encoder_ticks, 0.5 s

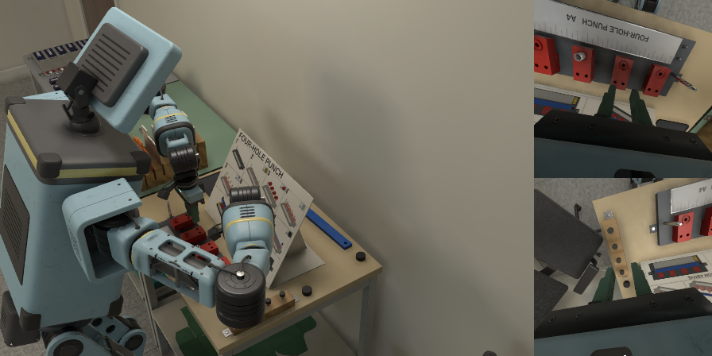R joints 109 72 -93 136 86 -87 64, 338 -297 182, 0 0 -100, 1 100 0, 30. L joints 104 21 -103 122 75 -81 102, 334 45 107, 3 0 -100, 1 100 0, 26. Torso joints 456. Base. Camera -168 -1279 1280, 40 69 -60, 85 -53 -4
3289,2873,985,3598,3028,1061,2779,30,3232,2291,882,3437,2906,1126,3212,26,456,0,0,2048

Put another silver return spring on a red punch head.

3289,2872,985,3599,3029,1060,2780,30,3269,2530,846,3486,2878,1172,3030,26,456,0,0,2048
